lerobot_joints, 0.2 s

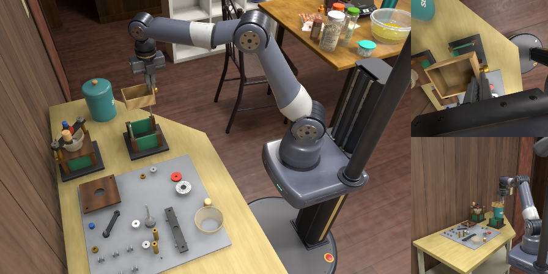R joints 33 41 47 0 91 53, 527 -299 280, 1 0 -100, -100 -7 -1, 5. Torso joints 590. Base. Camera 645 656 977, -22 -67 -71, -95 33 -1
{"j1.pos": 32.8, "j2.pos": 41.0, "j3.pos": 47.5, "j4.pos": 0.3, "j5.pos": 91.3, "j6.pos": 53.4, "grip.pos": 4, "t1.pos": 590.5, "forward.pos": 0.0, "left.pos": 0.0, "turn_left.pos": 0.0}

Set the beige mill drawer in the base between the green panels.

{"j1.pos": 32.9, "j2.pos": 42.4, "j3.pos": 55.1, "j4.pos": 0.2, "j5.pos": 82.2, "j6.pos": 54.5, "grip.pos": 0, "t1.pos": 590.5, "forward.pos": 0.0, "left.pos": 0.0, "turn_left.pos": 0.0}
